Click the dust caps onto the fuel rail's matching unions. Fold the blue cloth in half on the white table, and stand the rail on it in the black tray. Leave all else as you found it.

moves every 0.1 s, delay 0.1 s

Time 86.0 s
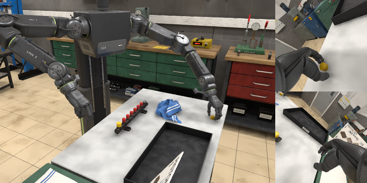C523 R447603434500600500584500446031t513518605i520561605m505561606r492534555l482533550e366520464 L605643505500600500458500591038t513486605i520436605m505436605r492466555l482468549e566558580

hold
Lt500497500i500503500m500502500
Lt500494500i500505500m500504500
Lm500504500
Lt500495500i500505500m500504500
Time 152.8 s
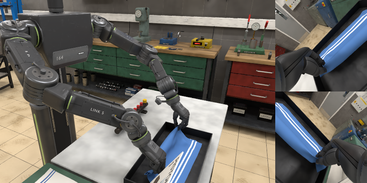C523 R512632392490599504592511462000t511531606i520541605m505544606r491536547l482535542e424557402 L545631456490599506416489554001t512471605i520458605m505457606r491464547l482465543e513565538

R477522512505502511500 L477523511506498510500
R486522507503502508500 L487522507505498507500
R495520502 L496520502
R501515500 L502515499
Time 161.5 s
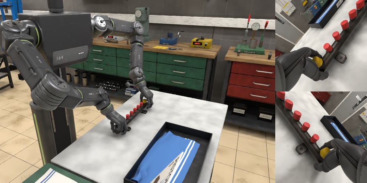C523 R477643468495600501597505477028t512519604i520560606m505560605r492534555l482533550e428566410 L513643536496600504427495568030t513482604i520439605m505439605r492466555l482467550e496540599

Rt500504500i500494500m500494500 Lt500497500i500504500m500505500
Rt500504500i500494500m500494500 Lt500497500i500504500m500505500
Rt500504500m500494500 Lt500501500i500504500m500505500
Rt500499500i500499500m500494500 Li500504500m500505500
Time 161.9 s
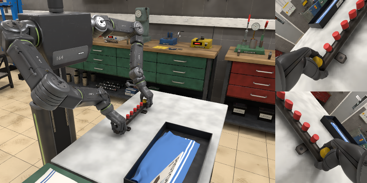C523 R477643468495600501597505477020t513522605i520555606m505553606r492534555l482533550e428566410 L513643536496600504427495568023t513480604i520444605m505446605r492466555l482467550e496540599

Rm500494500 Li500501500m500505500
Rm500494500 Li500499500m500505500
Rt500507498i499494498m500497498 Lm500505500
Rt501518495i499489496m499493495r500500498l500501498 Lt500498500i500501500m500501500
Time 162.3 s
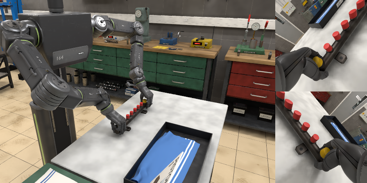C523 R477643468495600501597505477018t513521604i520555606m506549606r492534555l482533550e428566410 L513643536496600504427495568022t513482604i520444605m505450606r492466555l482467550e496540599

Rt502526491i498485495m499489493l501500498 Lt501488497i499507498m500505497r500500499
Rt502526490i498485495m499488493r500500497 Lt502479494i499511497m499509495r500500497l501500498
Rt502526489i498485495m499487493l501500498 Lt502479494m499510495
Rt502526489r500500498 Lt501480494i499510497m499510495
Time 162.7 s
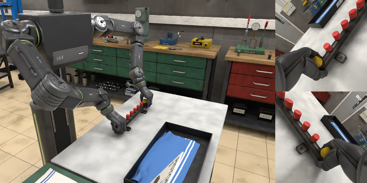C523 R477644468495600501597505477012t513525604i520552605m504548605r492534553l483533548e428566410 L513643536496600504427495568016t513478604i520447605m505452605r492466553l483467548e496541599

Rr500500498l500500498 Lt501480494m500510495r500500498l501500498
Ri498485495r500500498l500500498 Lt501479493i498511497m500511495r500500498
Lt501476491i498512496m500512494r500500498l500500498
Rt501525490r500500498l500500498 Lt501473489i498513495m499513493r500500498l500500498
Lr500500498
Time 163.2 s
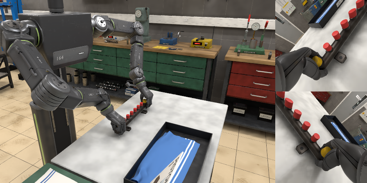C523 R477644468495600501597505477011t514526604i521552605m502547604r492534550l482533545e428566410 L513643536496600504427495568014t513477604i519448605m504453605r492466550l483467546e496541599

Lr500500498l500499498
R499490500i497484494r500501498l500501499 L498490500t501475490i499513495r500499498
R498477500 L498476500
R499461498e505477489 L499460498
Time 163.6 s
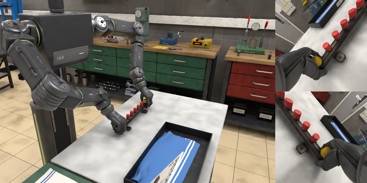C523 R478641468495600501597505477011t513526604i521552605m502547604r492534548l482534544e428565410 L514641536496600504427495568012t513475603i520448604m500454605r492466548l482466544e495539600

R500444496e506468485 L500446495m504513492r500499499l500499499
R506443484e502463480 L505442484
R514453468t500526489r500501499l500501499e494463476 L513452467
R521470452e486467474 L520468451t500475491m503513493r499499499
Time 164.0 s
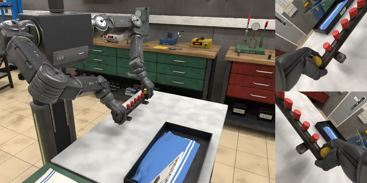C523 R480623462495600501597505477011t513525604i521551605m502547604r492535547l482534543e428554403 L517623529497600504427495568012t513475603i520448604m502454604r492465547l482465543e492530603

R526482443e483471476 L524482442
R527489440501499500500e483476480 L526489440500500500500
R527492440e485480484 L526492440t499475490m504513492
R526493440e488482488 L525493440e529534457
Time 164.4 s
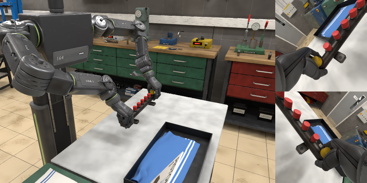C523 R490621441495600502597506478011t513525604i521551605m502547604r492535547l482535542e421546395 L526620508496600504427494568012t513475604i520448604m501454605r491464547l482465543e501542593

R525494441t499526489r499501500e493484492 L525494440e529529451
R525495441e497486495 L525495440e527525448
R526495441e501488498 L526495440e524523446
R527495440e505490501 L526495440t498475489i498513495e520521444
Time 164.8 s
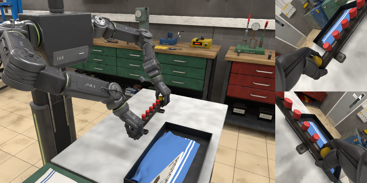C523 R500621419495600502597506478011t513525604i521551605m502547604r491536547l482535542e419541393 L535620487495600505427494568012t513475604i520448604m502454605r491464547l482465543e510551576

R526495440e509492504 L526495440e517518442
R526496441e513495508 L526496440e515514439
R525497441499499499500e517502511 L526499440e511513438
R524504445e519513516 L524505444t497476490i498514495e507512438
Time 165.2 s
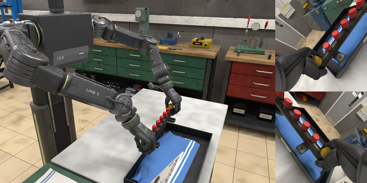C523 R508621401494600502597506478011t513525604i521551605m502547604r491536547l482535542e422539394 L544621469495600505427493568012t513475603i520448604m502454605r491464547l482465543e515557556

R521514453t498526489m502489494e521528521 L521514452e502513442
R514522467e519535523 L514522466e497514453
R506525484e515534522 L507524482e495514469
R499519497i496484494m500491496e510524516 L501519495e496512483
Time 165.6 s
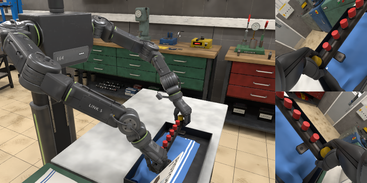C523 R515629386495600502597506478011t513525604i521551605m505547605r491536547l482535542e428548401 L550628455495600505427493568012t513475603i520448604m502454605r491464547l482465543e514562540

R496509503e506514509 Le498507492
Re504507505 L498501502499500499500
Lt496476490m502514492
hold
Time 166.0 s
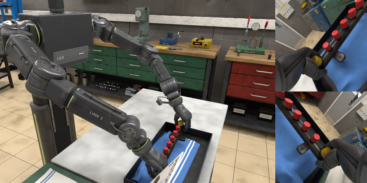C523 R515632386495600501597505478011t511526604i518552605m505548605r491536547l482535542e429551403 L550632454496600504426494567012t513475603i520448605m503453605r491464547l482465543e513563538

Lm501513493
R497501502 L498500501m499509495
R497509502 L498509502m498506496
R497515503 L498516502
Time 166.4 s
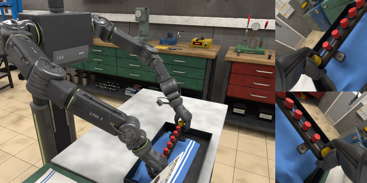C523 R515634386495600501597505478011t511526603i518552605m505548605r491536547l482535542e429553404 L550633454496600504426495567010t512474603i520449604m507454605r491464547l482465543e513564538

R498516502 L498517502t497478491m498508496
R497513502 L498514501m498509495
R497510502 L498510501
R496505502e507512512 L497506501
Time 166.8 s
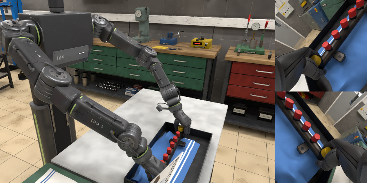C523 R515641386495600501597505478011t511526603i518552605m505548605r491536547l482535542e431559409 L550640454496600504426494567010t511473603i519448604m505453605r491464547l482465543e511567536

Re505508508 Lt498478491m499510494
R496497502t504527488m499486492e504504504
Re503502502
Re503501501
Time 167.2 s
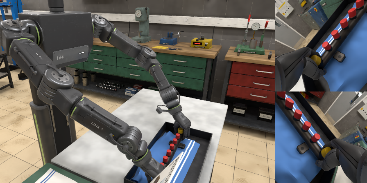C523 R515643386495600501597505478009t513527603i518551605m508547605r491536547l482535542e432561411 L550642455496600504426494567010t511473603i519448604m505454605r491464547l482465543e510568535

Re503501501
Re503501501
Re503501501 Lt499479491i498514495
R496498502t502524490i499487495m497490494l500500501 L498500501t499489497i499507498m500505498
Rt500509497i501499499m498501498r500500502l501498502 Lt500500501i500501500m500501500
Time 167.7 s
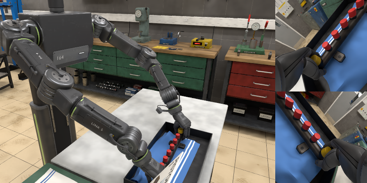C523 R515643386495600501597505478009t514527603i518550605m507546605r491536547l482535543e432561411 L550642454496600504426495567010t511473603i519448604m506453605r491464547l482465543e510568535

Rt499491501i502512501m499514500r500498504l501499504 Lt500501500i500499500m500499500
Rt499484501i502516501m500516501r500498507l500499504 Lt500501500i500499500m500498500
R497497502t499482501i501516500m500519501l500499503 Lt499501499i500498500m500498499
Rt499489500i500508499m499511500l500500502 Lt499501499i500498500m500498499
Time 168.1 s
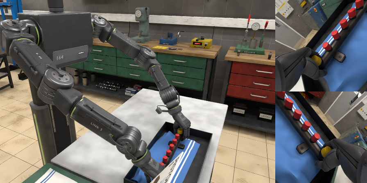C523 R515642386495600501597505478031t513518604i520562606m506559605r491534552l482533546e432561411 L550642455496600504426495568016t512477604i519446605m506451606r491464547l482465543e510568535

Rt500496500i500503500m499506500r500500502 Lt500507500i500491500m500487499r500501503l500500502
Rt500501500l500500501 Lt501514500i501485500m499479499l500501503
Rt500501500i500499500l500500501 Lt501514501i501488500m499483500r500502506l500501505
R498498502i500499500l500500501 Lt501506500i500495500m500492500r500501503
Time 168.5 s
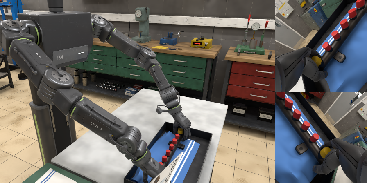C523 R515643386495600501597505478044t513511604i520568605m505567605r491534555l482533548e432561411 L550642455496600504427495568043t512489604i520433605m505433605r491466550l482466546e510568535

Rl501500501 Lr500500502
Lt500498500i500501500r500500502l500500501
Rl501500501 Lr500501502l500500501
Lm500501501r500501502
Lr500500502l501500501
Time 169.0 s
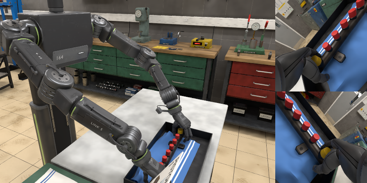C523 R515643387495600501597505478043t513511604i520567605m505567605r491534555l482533550e432561411 L550642455496600504427495568044t512489604i520433605m506432605r491467554l481466549e510568535

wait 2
Ll500501501
R498490501e499491491 L499490501
R498476501e495479480 L498477500e508489506
R497460501e491465471 L498460500e512481510
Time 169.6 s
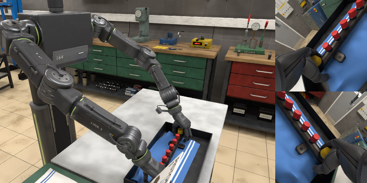C523 R515640387495600501598505478043t513511604i520567605m505567605r491534555l482533550e431558408 L550639455496600504426495568044t512489604i520433605m506433606r491466555l482467550e511567536

R496447501e488457469 L498447500e513476512
R490440502501499500500e484452469 L494441506e513475518
R480440503501498501500 L488442514501501501500
R468446504501497503500 L479448524502503502500
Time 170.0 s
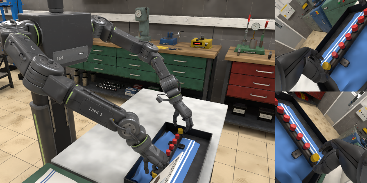C523 R513621387495600501598505479043t513511604i520567605m505567605r491534555l482533550e425541397 L548621456496600504427495568044t512489604i520433605m506433606r491466555l482467550e516558543

R456455504501497504500 L472455533503504503500
R448461505501496505500 L466462539504504504500
R445464505502496505500 L464465542504504504500
R449468505502496505500e457476483 L466469539503504504500
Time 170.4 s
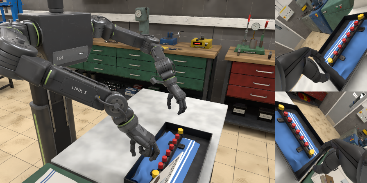C523 R499608388492600501598508483043t513511604i520567605m505567605r491534555l482533550e409528387 L540608467494600507429491570044t512489604i520433605m506433606r491466555l482467550e517551558

R457474504502496505500e465479489 L472474533503504504500
R470482504e476486494 L480482523e497487520
R484490502 L490490513502502502500e499490509
R494496501
